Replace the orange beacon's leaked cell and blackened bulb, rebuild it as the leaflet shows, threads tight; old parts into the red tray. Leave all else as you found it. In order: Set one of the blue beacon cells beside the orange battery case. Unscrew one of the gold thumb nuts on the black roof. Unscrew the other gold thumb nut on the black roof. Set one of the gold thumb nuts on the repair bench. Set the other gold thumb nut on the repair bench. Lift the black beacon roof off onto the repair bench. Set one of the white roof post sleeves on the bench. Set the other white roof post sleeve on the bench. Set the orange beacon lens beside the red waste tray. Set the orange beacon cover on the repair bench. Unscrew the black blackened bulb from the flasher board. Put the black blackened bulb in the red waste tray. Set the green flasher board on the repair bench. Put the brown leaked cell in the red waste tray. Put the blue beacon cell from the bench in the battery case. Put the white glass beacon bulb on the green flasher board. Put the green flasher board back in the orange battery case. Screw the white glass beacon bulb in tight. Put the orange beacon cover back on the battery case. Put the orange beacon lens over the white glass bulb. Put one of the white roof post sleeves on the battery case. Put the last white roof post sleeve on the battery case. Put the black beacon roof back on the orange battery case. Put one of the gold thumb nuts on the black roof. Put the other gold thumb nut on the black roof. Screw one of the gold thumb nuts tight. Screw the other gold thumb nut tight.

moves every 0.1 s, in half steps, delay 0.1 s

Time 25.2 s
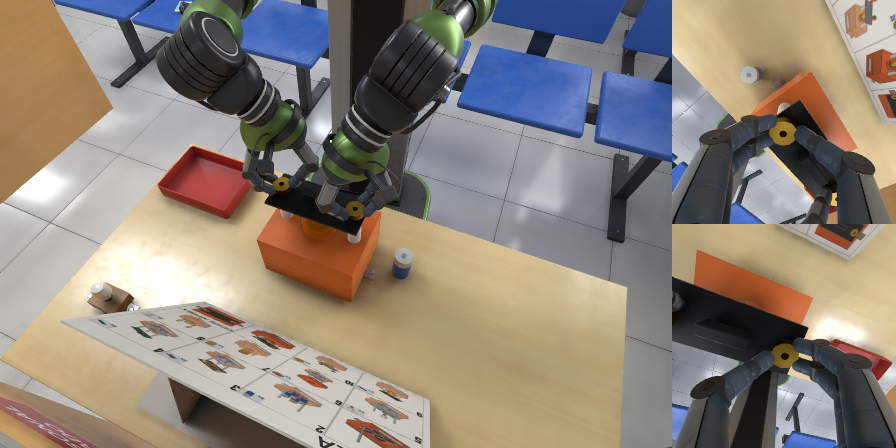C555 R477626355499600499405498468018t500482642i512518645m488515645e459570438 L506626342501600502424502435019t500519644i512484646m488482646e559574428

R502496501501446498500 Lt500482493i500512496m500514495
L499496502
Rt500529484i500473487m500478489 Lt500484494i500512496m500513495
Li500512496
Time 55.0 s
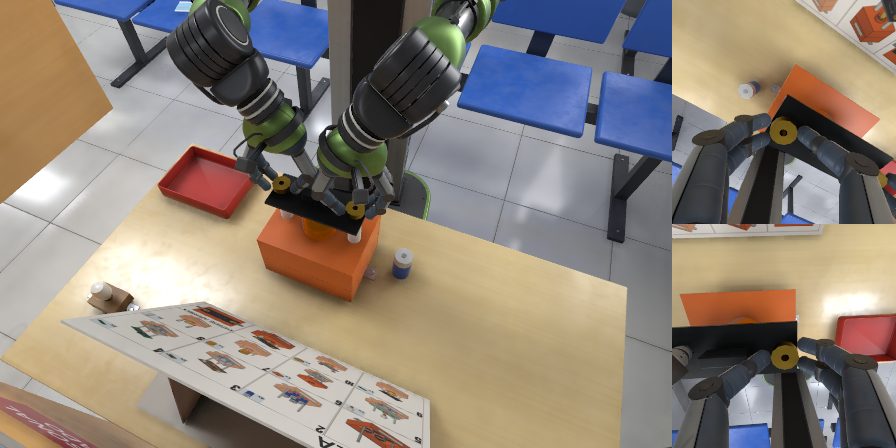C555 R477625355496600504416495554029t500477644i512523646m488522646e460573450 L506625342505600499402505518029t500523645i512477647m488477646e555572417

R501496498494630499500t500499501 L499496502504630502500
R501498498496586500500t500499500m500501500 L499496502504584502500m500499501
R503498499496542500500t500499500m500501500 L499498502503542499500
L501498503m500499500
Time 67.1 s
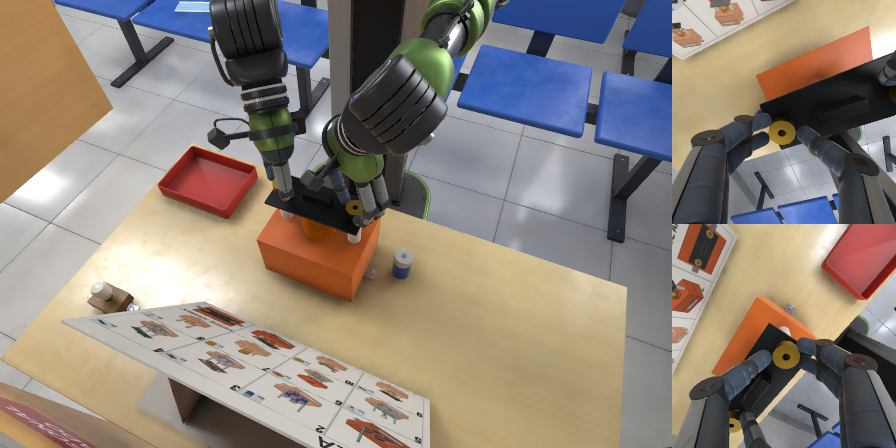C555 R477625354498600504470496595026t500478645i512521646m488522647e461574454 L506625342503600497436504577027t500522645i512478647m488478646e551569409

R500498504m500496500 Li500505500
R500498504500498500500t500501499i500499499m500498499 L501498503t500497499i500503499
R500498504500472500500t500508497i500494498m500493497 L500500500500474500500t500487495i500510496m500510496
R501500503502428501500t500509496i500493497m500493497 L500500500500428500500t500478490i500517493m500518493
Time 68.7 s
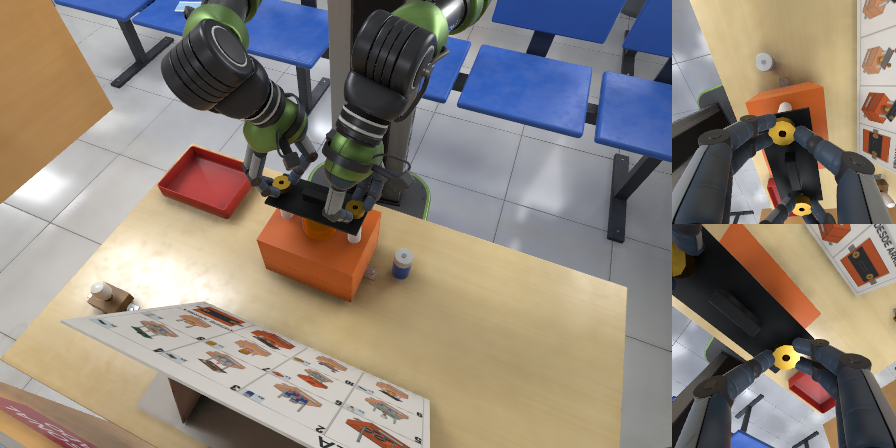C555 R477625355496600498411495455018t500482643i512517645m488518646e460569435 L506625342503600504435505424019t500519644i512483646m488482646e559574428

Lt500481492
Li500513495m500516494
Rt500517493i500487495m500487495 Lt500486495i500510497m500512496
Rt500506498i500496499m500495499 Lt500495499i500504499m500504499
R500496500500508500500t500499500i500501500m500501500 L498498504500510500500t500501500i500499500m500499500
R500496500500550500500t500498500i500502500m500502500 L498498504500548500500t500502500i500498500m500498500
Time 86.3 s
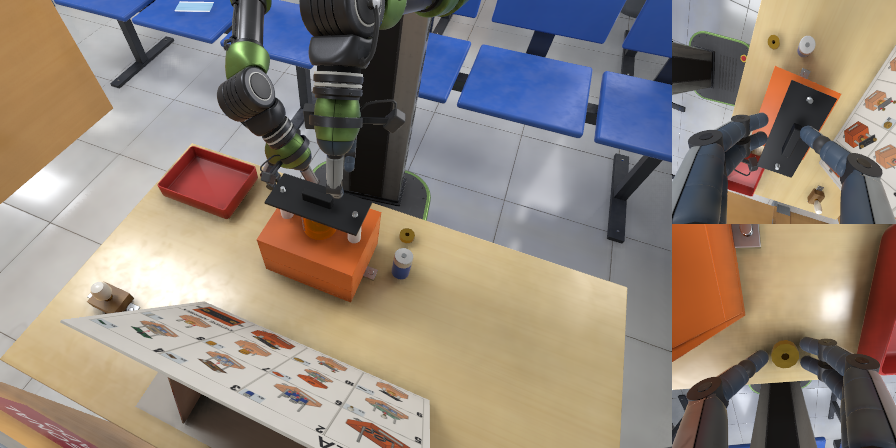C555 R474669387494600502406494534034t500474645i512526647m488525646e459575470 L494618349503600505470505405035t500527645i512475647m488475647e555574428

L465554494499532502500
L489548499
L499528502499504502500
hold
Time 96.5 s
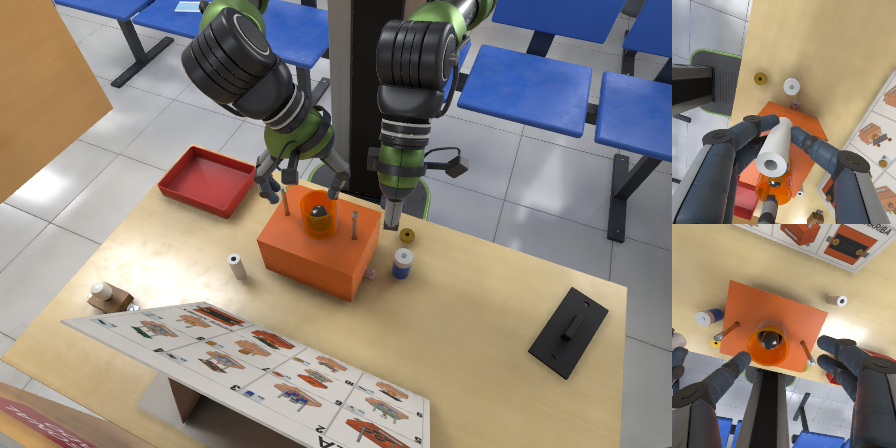C555 R491625348497600500401497490072t500455645i512544646m488544646e464568433 L527634342500600509490509401008t500513642i512487645m488488645e563575434

R509578505 L597622504499468497500
R503558504 L589624505498470499500
R501534503 L580624505498474499500t500473485m500524488
L561612504498480499500
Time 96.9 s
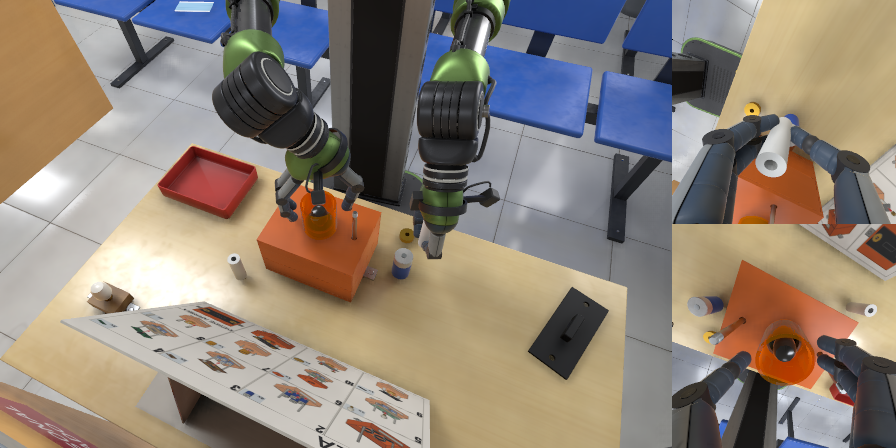C555 R492636349497600500401497486072t500455645i512544646m488544646e464567431 L542655342499600509507509401008t500513642i512487645m488488645e564575435

L538594504
L517562502
L508536502
hold
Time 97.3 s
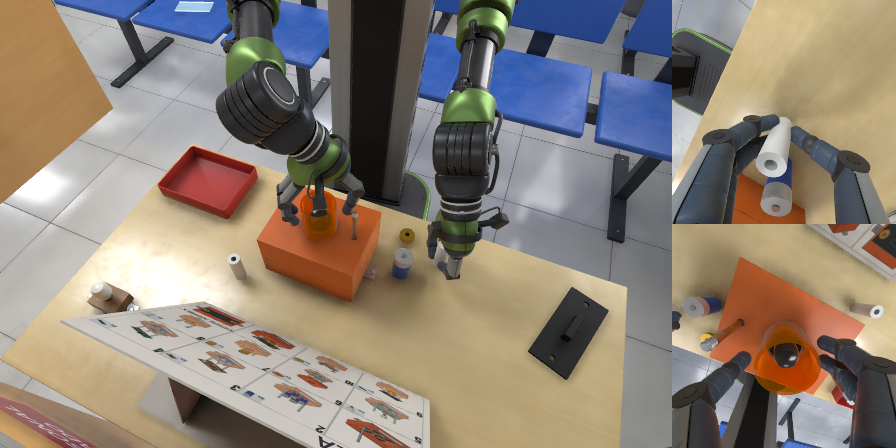C555 R492636348497600500401497486072t500455645i512544646m488544646e464567431 L547667342499600509512509401008t500513642i512487645m488488645e563575432

hold
hold
L499498502
hold
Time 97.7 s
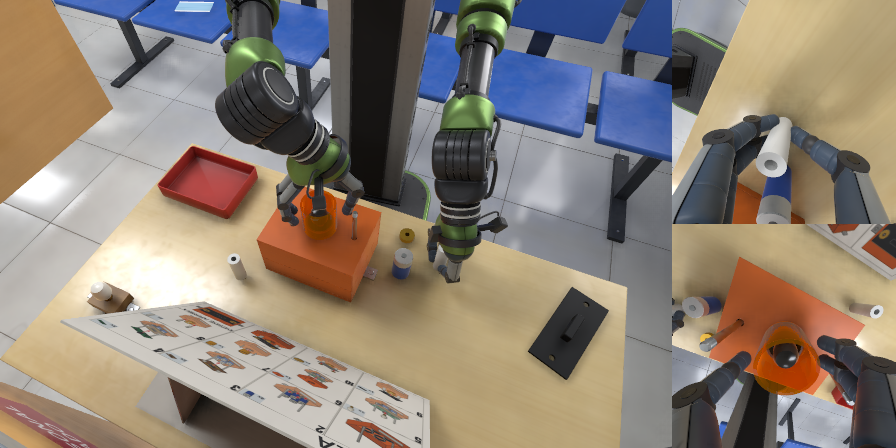C555 R492636349497600500401497486072t500455645i512544646m488544646e464567431 L547668342499600508512508401008t500513642i512487645m488488645e563575431

hold
Rt500508500i500491500m500491500 Lt500486494i500514494m500513495
Rt500512500i500488500m500488500 Lt500501500i500501500m500501500
R498498504501500498500t500508500i500493500m500493500 Lt500501500i500499500m500499500
Rt500511498i500492499m500492499 Lt500502500i500497500m500497500
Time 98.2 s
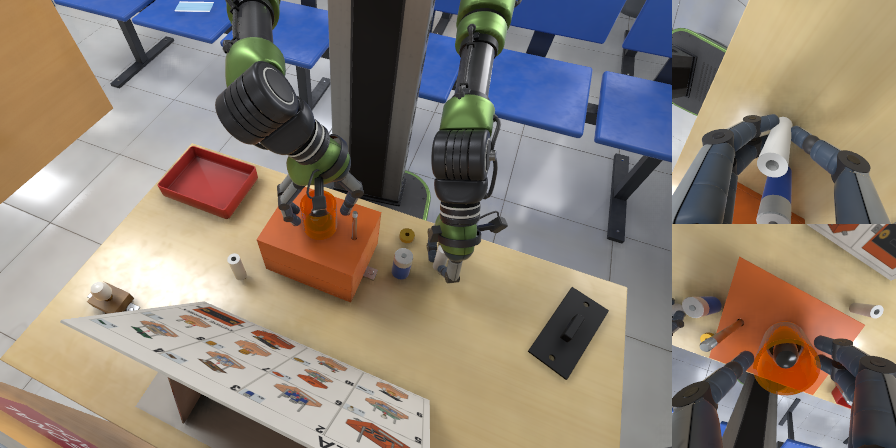C555 R492636349497600500401497486056t500463646i512536646m488536646e464567431 L547668342499600508512508401011t500515643i512486646m488487646e563575431

Rt500524493i500481496m500482496 Lt500502500i500496500m500496500
Rt500537485i500470491m500470491 L498494504t500508500i500490500m500489500
Ri500470491 L491468504500502500500t500520501i500480500m500478500
R499494502t500533488 L478436504500504500500t500522502i500479501m500478501
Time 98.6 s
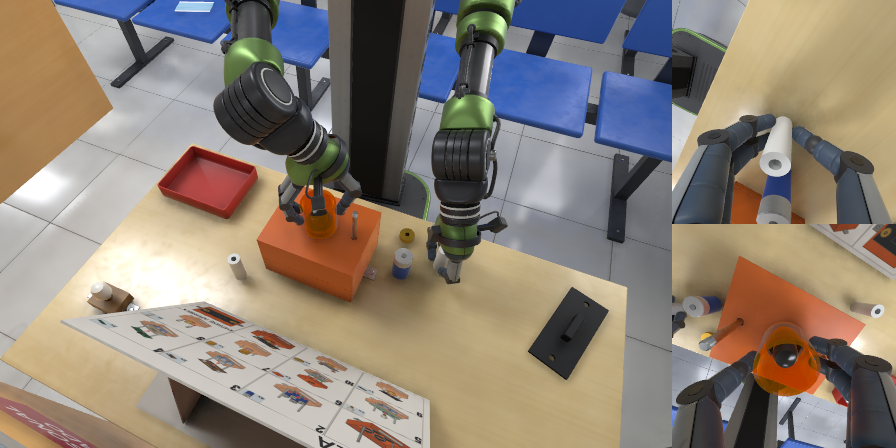C555 R492636349498600500401498486050t500468644i512535646m488534646e464567431 L546667342499600508512508401030t500523644i512476646m488477646e564575432

R499470502t500530490i500471493m500472493 L453406508497512501500t500516502
R501440503t500528491i500473493m500473493 L429386511497518501500t500508501
R501412503t500527492m500474494 L410374513497524501500
R494396504i500475494m500475494 L403372514497526501500i500499500
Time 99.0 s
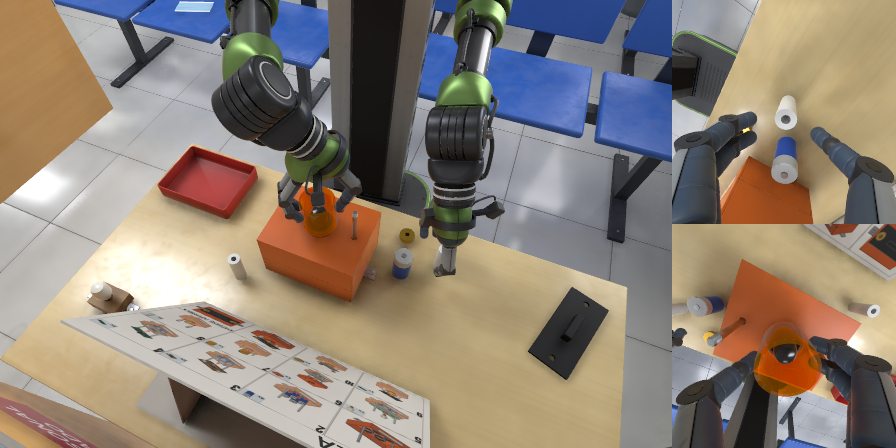C555 R492631349498600500401498486050t500467644i512535646m488534646e464568432 L539653343500600507505507400060t500539646i512461647m488462647e564575437

R465398507500510500500t500526492m500476494 L399372514496528503500
R428410510500520500500i500476494m500477494 L397374513496528503500
R388440517500532500500t500525493m500477495 L392378515497530501500
R364472521500540500500i500477495m500478495 L385392516497532501500
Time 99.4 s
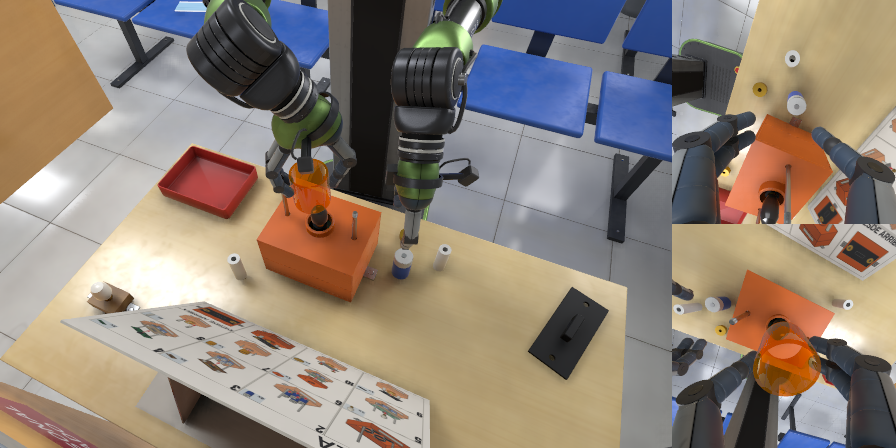C555 R483614350498600500400498495050t500467644i512534646m488534646e461569435 L521630345500600504488504401061t500540645i512461647m488461647e564575436

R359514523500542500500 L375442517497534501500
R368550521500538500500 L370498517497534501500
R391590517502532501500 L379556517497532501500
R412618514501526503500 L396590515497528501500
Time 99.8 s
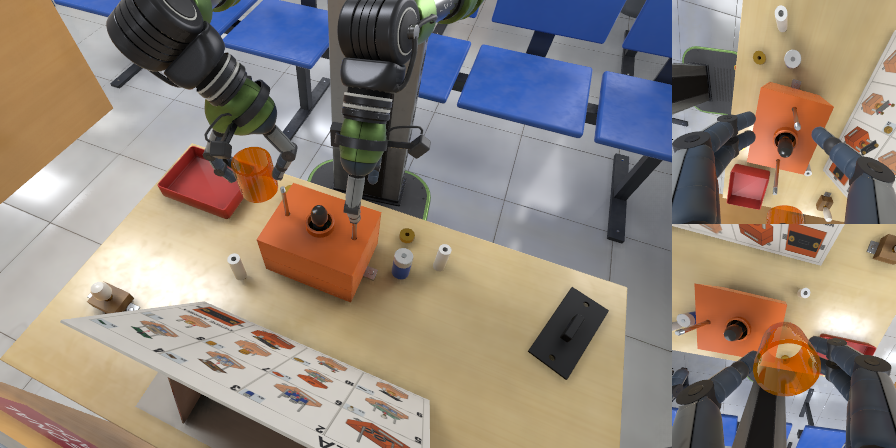C555 R464618352499600500401499514050t500467644i512534646m488534646e455571441 L503624347501600503472503404061t500540645i512461647m488461647e558575430

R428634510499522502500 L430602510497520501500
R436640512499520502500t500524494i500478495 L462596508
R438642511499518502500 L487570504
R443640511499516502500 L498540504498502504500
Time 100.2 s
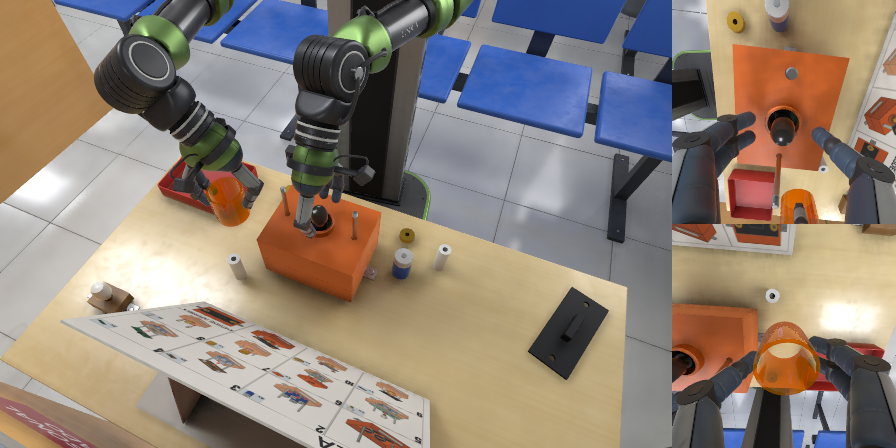C555 R450642354499600501404498528050t500467644i512534646m488534646e453571442 L491641348502600501461502408061t500540645i512461647m488461647e555574428

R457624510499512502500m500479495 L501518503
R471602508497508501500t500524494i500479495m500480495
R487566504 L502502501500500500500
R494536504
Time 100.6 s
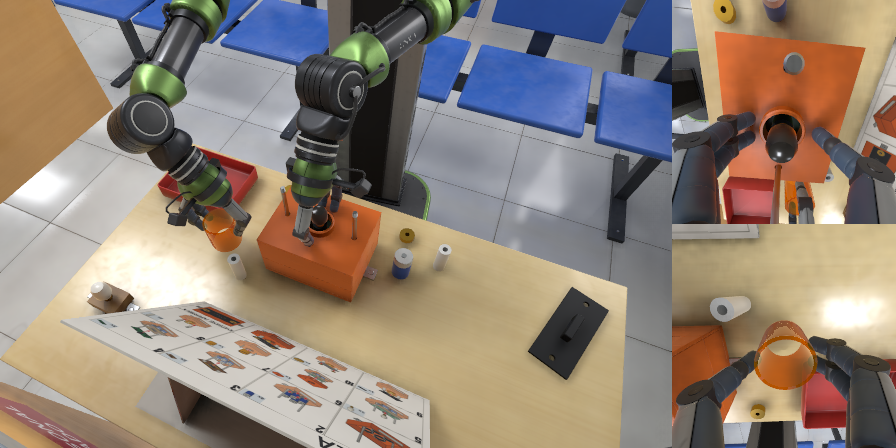C555 R444659355499600501406498533050t500466644i512534646m488534646e450569437 L491643348500600501461501408061t500540645i512461647m488461647e555574428

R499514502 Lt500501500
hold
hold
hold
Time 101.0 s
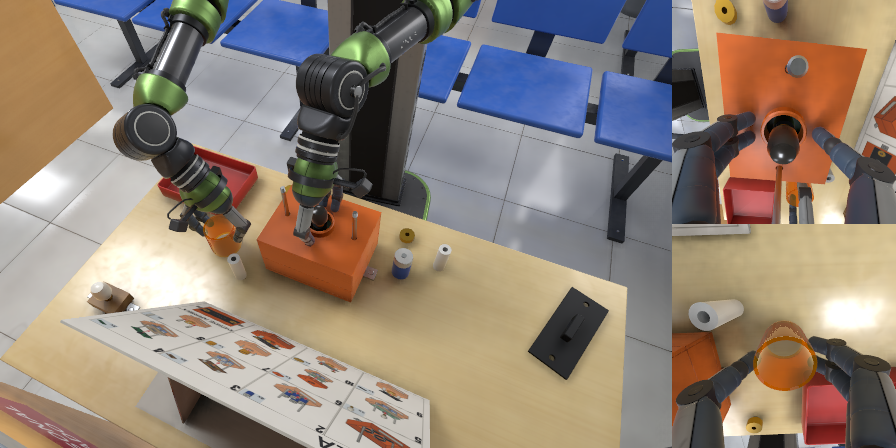C555 R444661355498600500406498534050t500466645i512534646m488533646e450569436 L492643348501600501461501408062t500540645i512461647m488461647e555574427

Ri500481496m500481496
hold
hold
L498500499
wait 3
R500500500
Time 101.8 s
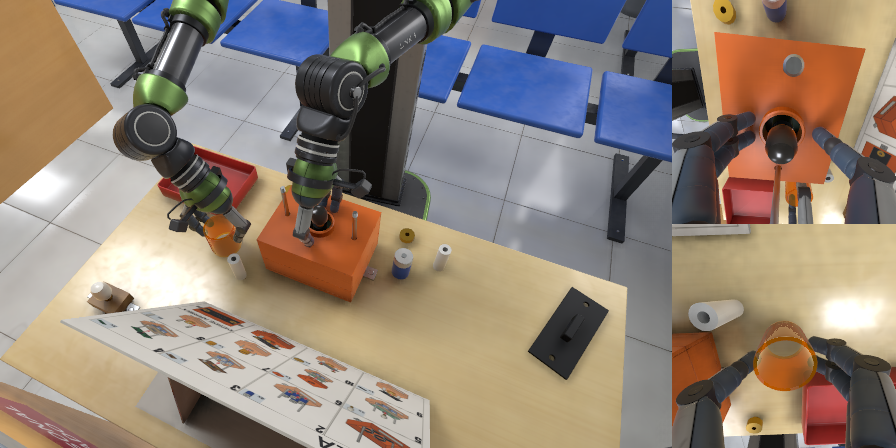C555 R444661355498600500406498534050t500466645i512534646m488533646e450569436 L491643348501600501461501408062t500540645i512461647m488461647e554574427

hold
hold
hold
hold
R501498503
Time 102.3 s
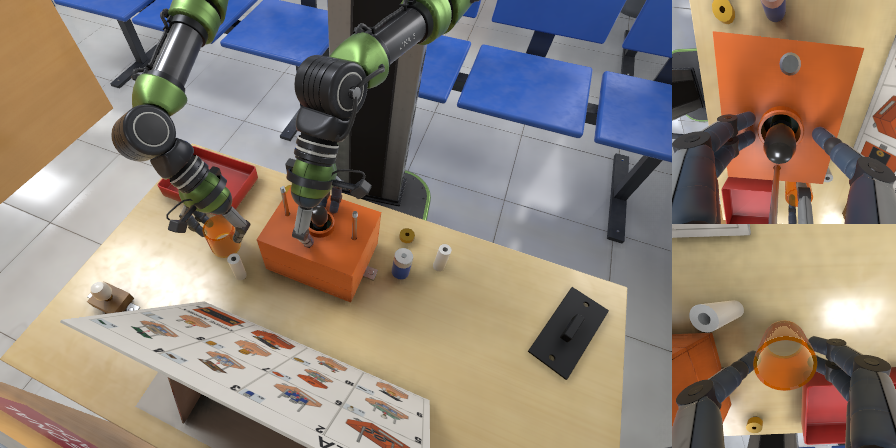C555 R444661355498600500406498534050t500466645i512534646m488533646e450569436 L491643348501600501461501408062t500540645i512461647m488461647e554574427

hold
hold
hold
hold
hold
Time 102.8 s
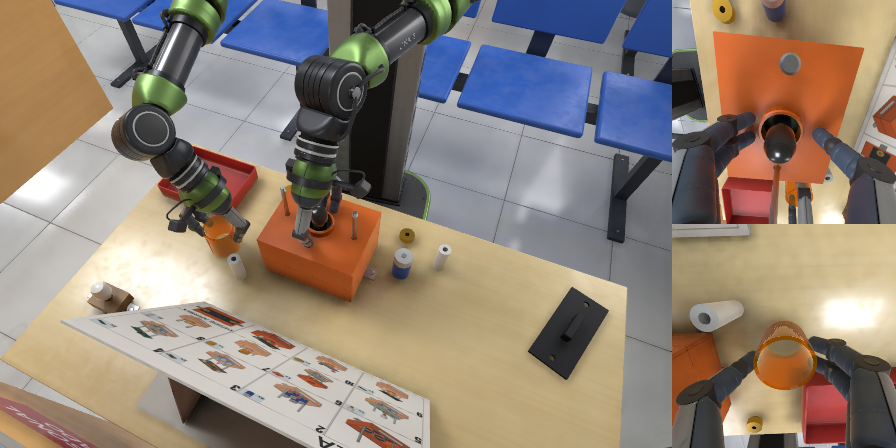C555 R444661355498600500406498534050t500466645i512534646m488533646e450569436 L491643348501600501461501408062t500540645i512461647m488461647e555574427

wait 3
R501500503t500516497i500487498m500488498 Lt500494500i500506500m500506500
R501506503t500504500i500497500m500497500 Lt500488500i500512500m500512500
R502512505t500499500i500501500m500501500 Lt500488500i500512500m500512500
Rt500498500i500502500m500502500 Lt500498500i500502500m500502500
Rt500497500i500503500m500503500 Lt500488496i500511497m500510497
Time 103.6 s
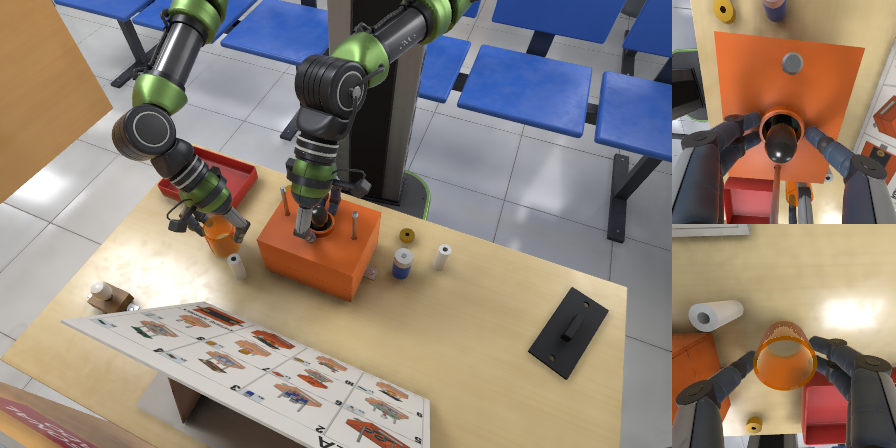C555 R444662355498600500406498534054t500464645i512536646m488535646e450569436 L491643348501600501461501408045t500531646i512469647m488469647e555574427

Rt500495500i500505500m500505500 Lt500473489i500522493m500522493
Rt500492500i500508500m500507500 Lt500462481i500532488m500531488
Rt500494500i500506500 Lt500465483m500529489
Ri500503500 Lt500463482i500534487m500532488
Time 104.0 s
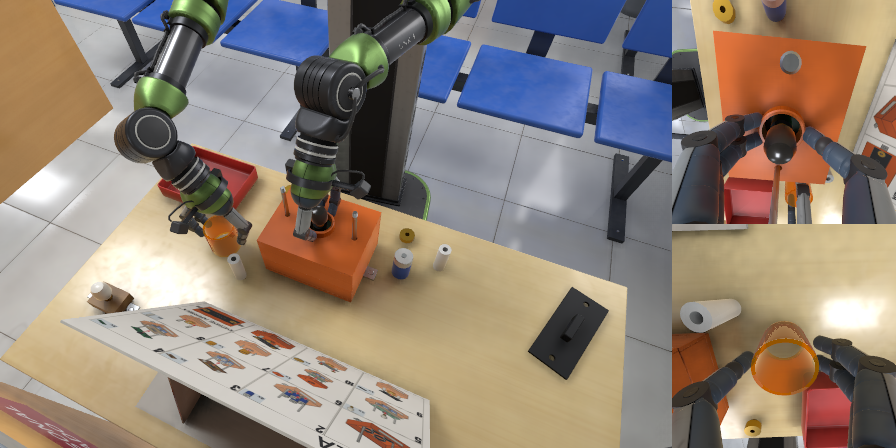C555 R444662355498600501406498534067t500457645i512542646m488541646e450569436 L491643348501600501461502408040t500528643i512469646m488471646e554574427

Lt500464483
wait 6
L501488503
L501462503
L501432503
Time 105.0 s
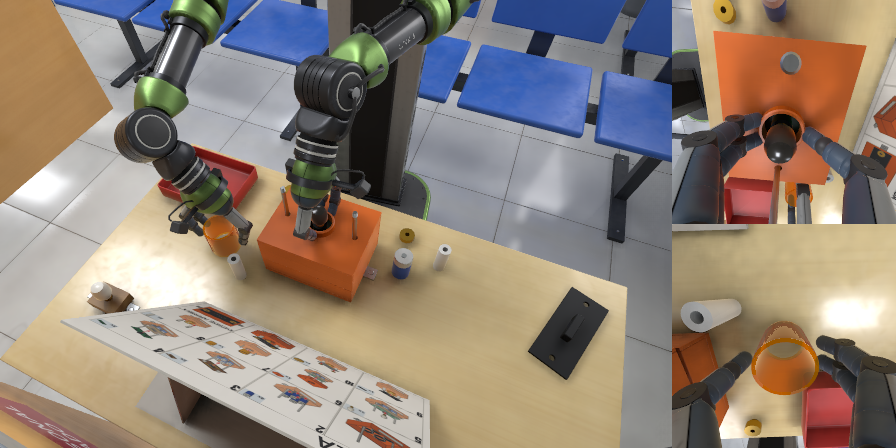C555 R444662355498600500406498534069t500456645i512543646m488542646e450569436 L491640348501600501461501408040t500528643i512470646m488471646e555574428

L502404501
L502390501
L501384503
R502490501 L501384503
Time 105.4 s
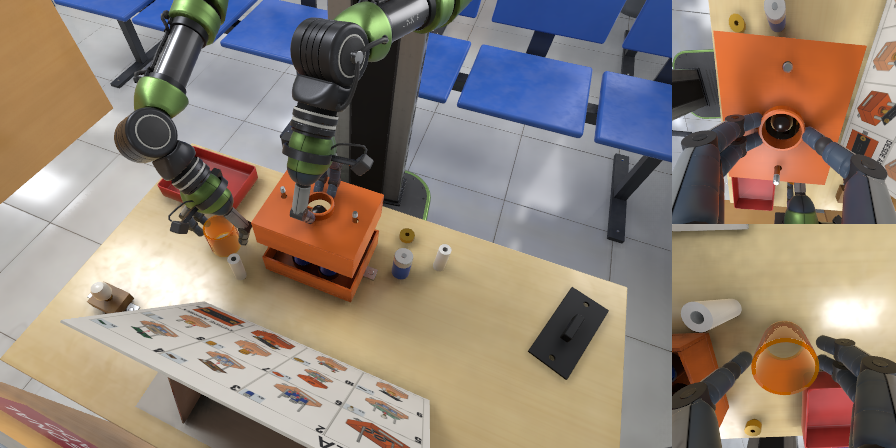C555 R444662355498600500406498534069t500456645i512543646m488542646e450569436 L491626348500600501461501408040t500527643i512470646m488471646e555574428

R502462501 L501382503
R506428501500504500500 L512388499500496500500
R525400499502512501500 L544408489500480500500
R551386497502524501500 L582434479500464500500
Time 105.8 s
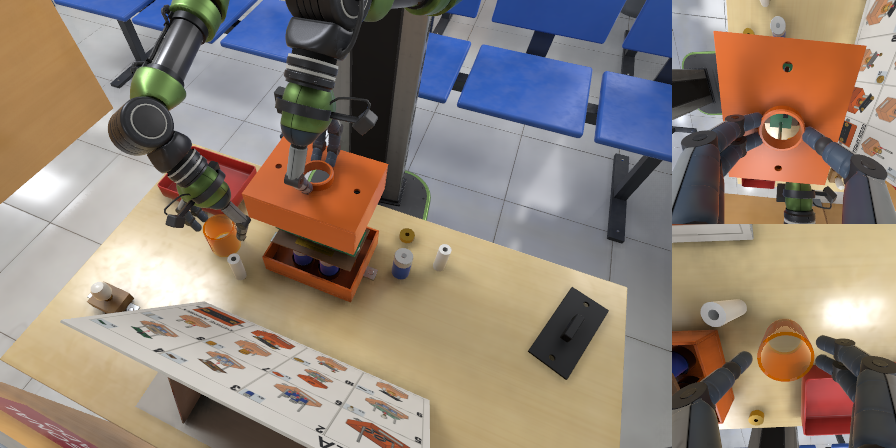C555 R445651355498600501407498537069t500456645i512543646m488542646e451571440 L494607347500600501466501406040t500527643i512470646m488471646e554574427

R583382491502540501500 L619464468500448500500
R610382486502554501500 L642486462500438500500
R627386484502562501500 L653500459500434500500
R634392483502566501500 L656506458501432498500
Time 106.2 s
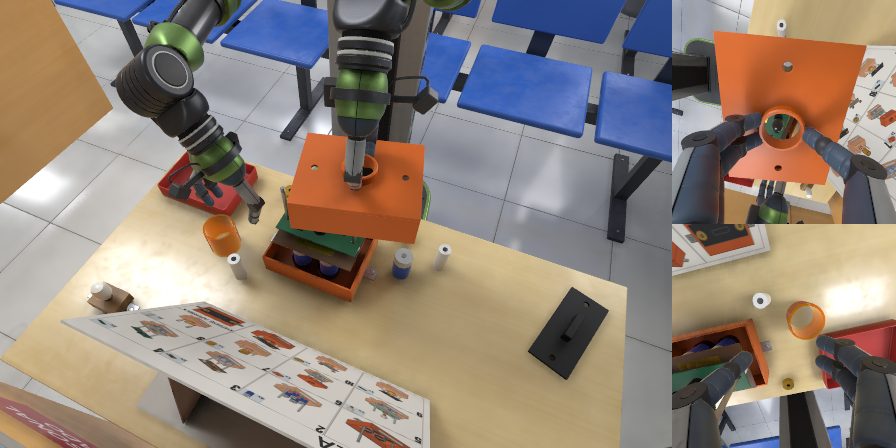C555 R462633352497600503421496562069t500456645i512543646m488542646e456573448 L516604341499600501499501400040t500527643i512470646m488471646e558574428

R641406482502570501500 L655516460501432498500
R643436483502570501500 L650530460499432497500
R634494483502566501500 L640556463499438497500
R615548486502556501500 L630580465499442497500
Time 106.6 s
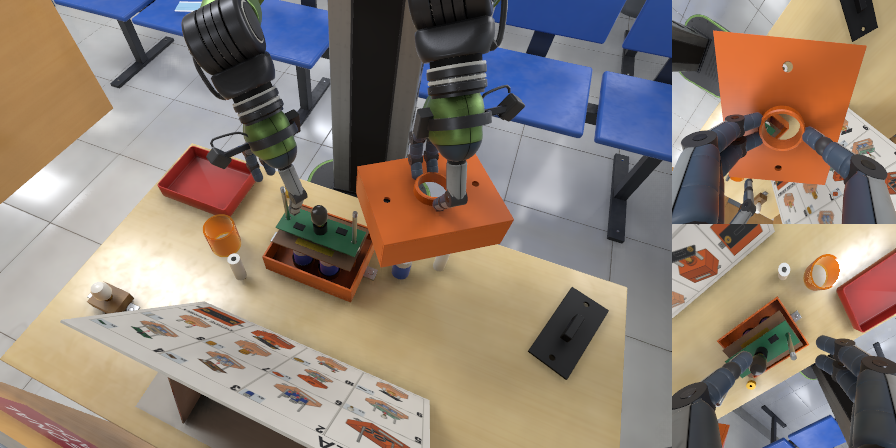C555 R484625349497600505450494586069t500456645i512543646m488542646e462573447 L540610334499600501535501406040t500527643i512470646m488471646e561575429

R576584491500538500500 L619600468500446500500
R542586497 L612610469498450499500
R515564501498508499500 L606618473498452499500
L598622475499456497500
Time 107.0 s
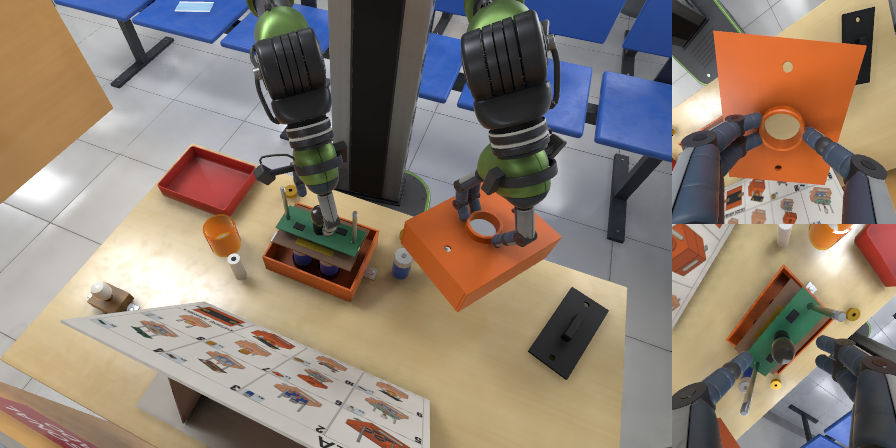C555 R492637348498600506461494592069t500456645i512543646m488542646e465572445 L558628329499600501560502420040t500527643i512470646m488471646e563575428

R498512504 L585630478499462497500
L569630483499470497500
L548620489498480499500
R499500502 L529598497498488499500
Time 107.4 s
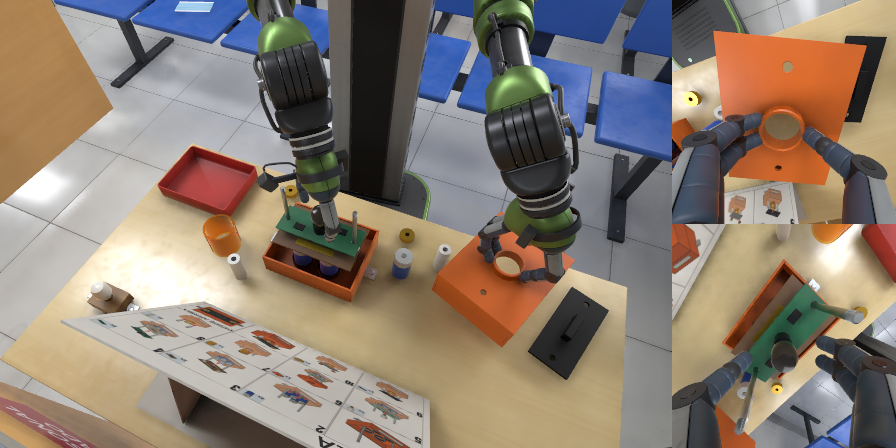C555 R492638348498600505461494592069t500456645i512543646m488542646e465572445 L569649326499600501572502431040t500527643i512470646m488471646e564574422

L512564499498494499500
L504534502
hold
hold
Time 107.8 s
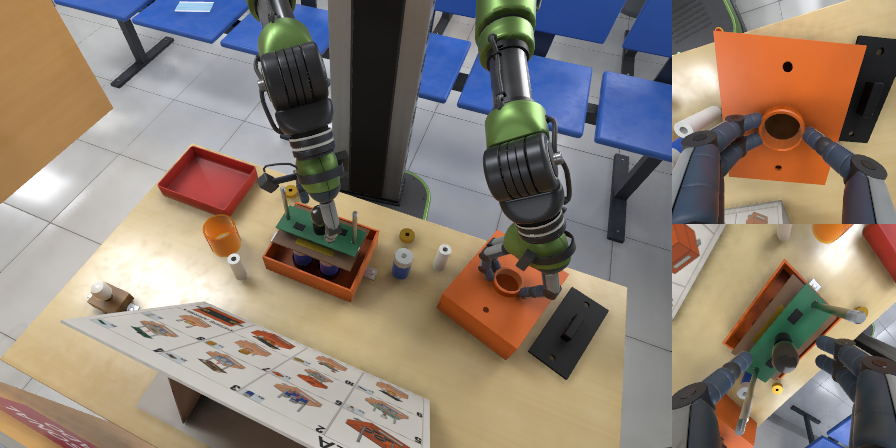C555 R492638348498600505461494592069t500456645i512543646m488542646e465572445 L571655325499600501573501432040t500528643i512470646m488471646e564573420

hold
hold
R499494502t500507500i500494500m500494500 Lt500475491i500524493m500522493
R497490501t500513500i500488500m500488500 Lt500494499i500506499m500505499
R497490501500498500500i500488500m500488500 Lt500501500i500499500m500499500
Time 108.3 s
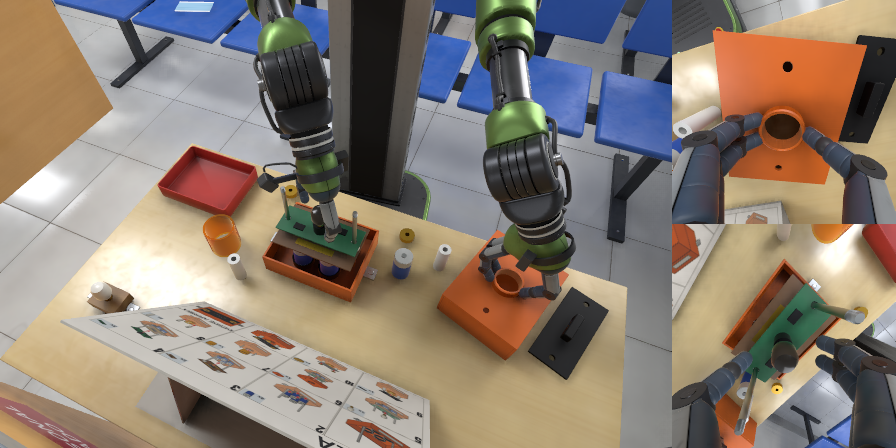C555 R492638348498600505461494592064t500459645i512541646m488540646e465572445 L571655325499600501573501432040t500528644i512470646m488471646e564573419

Rt500512500i500488500m500488500 Lt500502500i500497500m500498500
Rt500511500i500488500m500489500 Lt500502500i500496500m500497500
R499498502500498500500t500511500i500488500m500489500 Lt500504500i500495500m500495500
Rt500511500i500488500m500489500 Lt500507501i500494501m500493501
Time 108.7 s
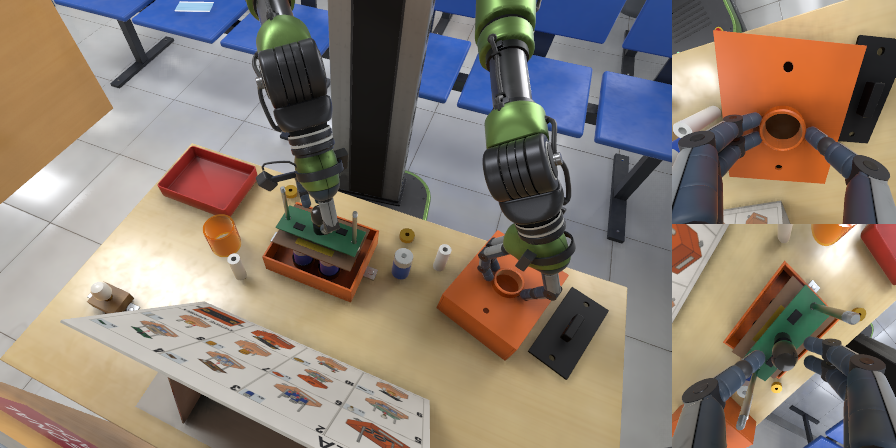C555 R492637348498600506461494592035t500474645i512526647m488526646e465572445 L570655325499600501573501432047t500531644i512467646m488468646e564573419

R499498502t500509497i500493498m500493498 Lt500507501i500493500m500495500
R499498502500498500500t500499500i500498500m500498500
Rt500505499i500495499m500496499 Li500495500m500497500
Rt500518493i500485495m500486495 Li500500501m500499501
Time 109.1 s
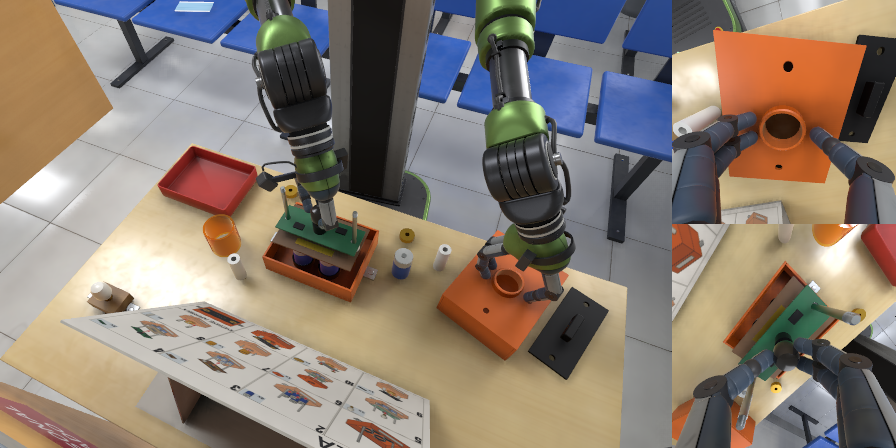C555 R492637348498600506460494591023t500480644i512519646m488520646e465572445 L570655325499600501573501432059t500538645i512460646m488463646e564573420

R501498503500498500500t500532483i500475489m500476490 Lt500502501i500502501
Rt500535479i500472486m500472487 L499500502i500503500
R501500503500490500500t500531482i500473487m500474488 L499500502t500500501i500504500
R499500502500456500500t500529485i500473488
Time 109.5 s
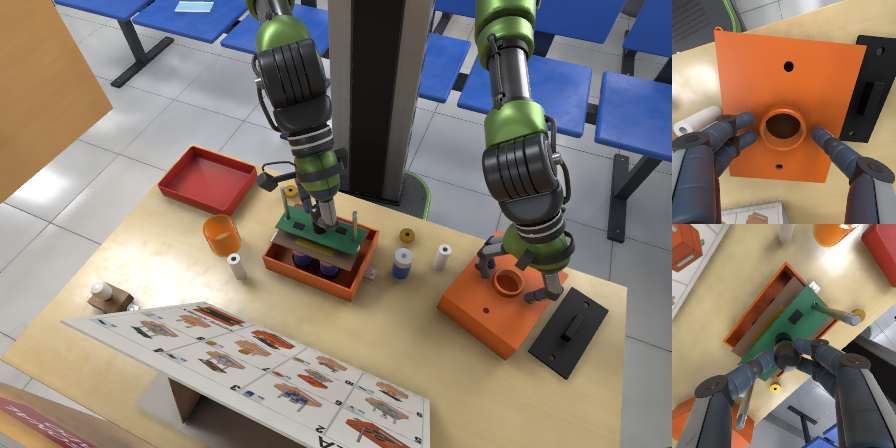C555 R492637348497600506458494591017t500484643i512518646m488518646e465572445 L570655325499600501573501432060t500539646i512462647m488462647e564573420

R499500502500414500500t500528485i500474488m500475489 Li500501500
R501498503500378500500
R503498504499356497500t500527486m500476490 Lm500500499
R501498503499348497500
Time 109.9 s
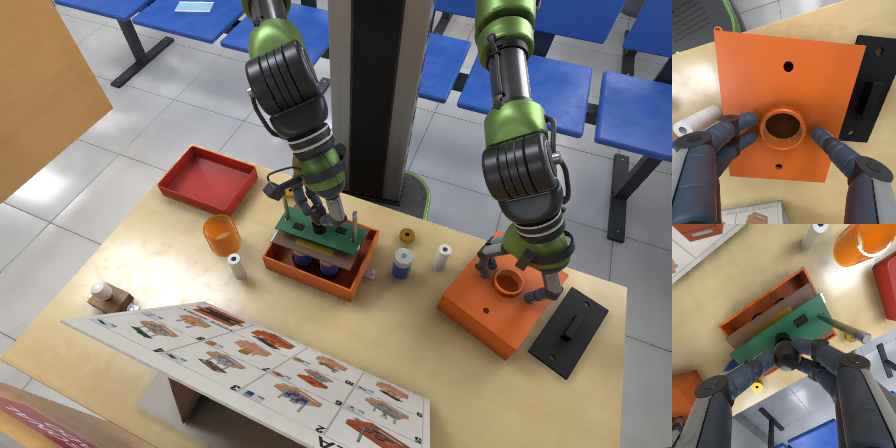C555 R492637348494600504423493563017t500484643i512518646m488518646e464571440 L570655325499600500573501432059t500539646i512463647m488462647e564573420

R501498503499344497500
R504500506501342498500i500476489m500477490 Lt500500499
R502498505503344499500t500527486
R500498504503344499500t500526487
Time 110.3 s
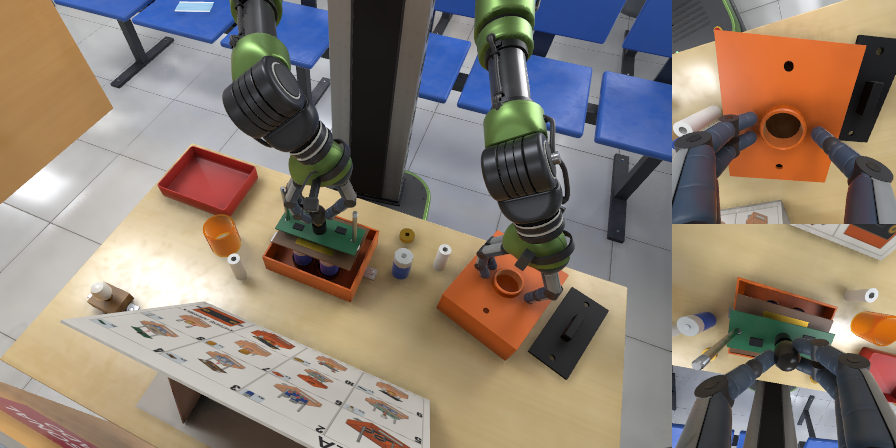C555 R492637348493600498402493482017t500483643i512518646m488518646e465566429 L570655325500600500573501432059t500539645i512463647m488462646e564573420

R500498504503348499500
R499496506503384499500
R499496506503430499500
Li500499500
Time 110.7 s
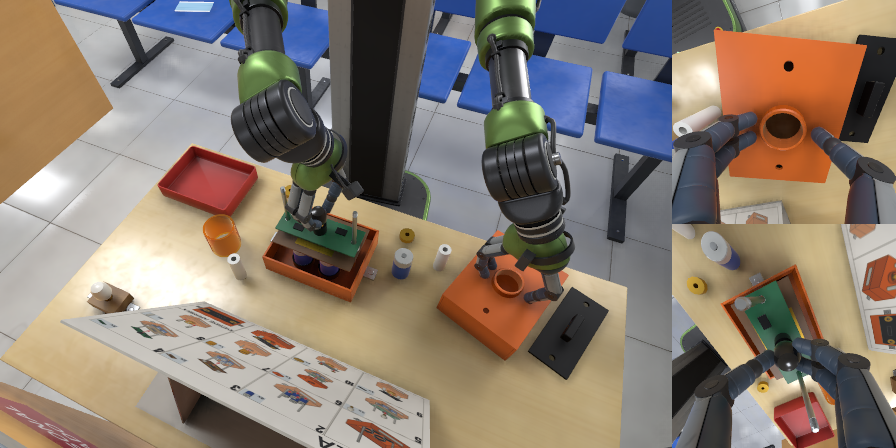C555 R492637348497600494442494419017t500483643i512518646m488518646e468561420 L570655325499600501573501432059t500538645i512463646m488462646e564573420

R498498504502490501500 Lt500500501
hold
hold
hold
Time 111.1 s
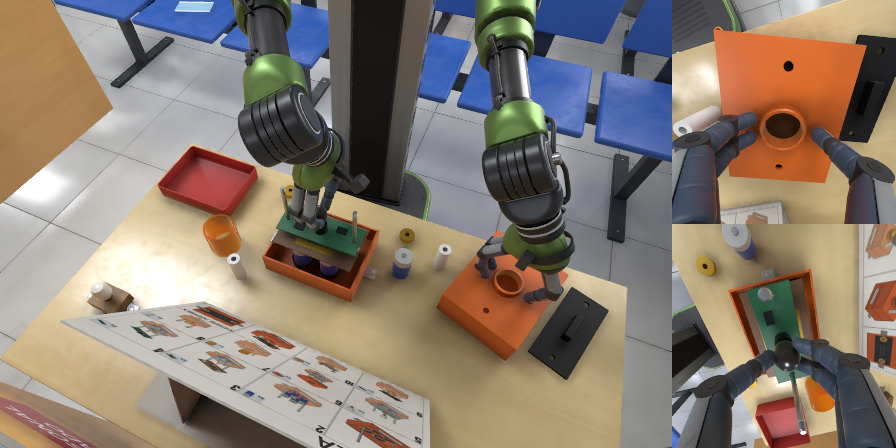C555 R492637349497600495448494415017t500483643i512518646m488518646e468561419 L570655325500600500573501432059t500538646i512462646m488462646e564573420

Rt500516493i500485494m500486495
R499498502500502500500t500503499i500497499m500497499 Lt500501500
R499498502500504500500t500499500i500501500m500501500
R499498502500516500500t500498500i500502500m500502500
R499498502500554500500t500497500i500503500m500503500
